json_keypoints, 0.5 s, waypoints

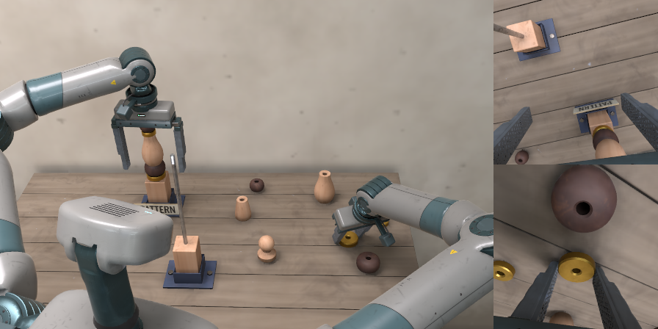R 747 -204 18, 40 29 -87, -59 81 0, 50. L 630 250 236, 0 0 -100, -18 98 0, 128. Base. Camera -402 -395 1075, 76 30 -58, 33 -94 -5
{"right": {"points": [698.6, -239.0, 121.9, 767.5, -231.9, 17.8, 726.2, -175.3, 17.9]}, "left": {"points": [630.0, 250.0, 356.2, 616.8, 322.8, 236.1, 643.0, 177.1, 236.2]}, "base": [0.0, 0.0, 0.000]}

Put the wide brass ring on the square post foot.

{"right": {"points": [679.7, -210.6, 205.7, 745.4, -198.0, 101.6, 709.2, -150.2, 101.8]}, "left": {"points": [630.0, 250.0, 356.3, 616.7, 322.8, 236.3, 642.9, 177.1, 236.2]}, "base": [0.2, 0.2, 0.000]}
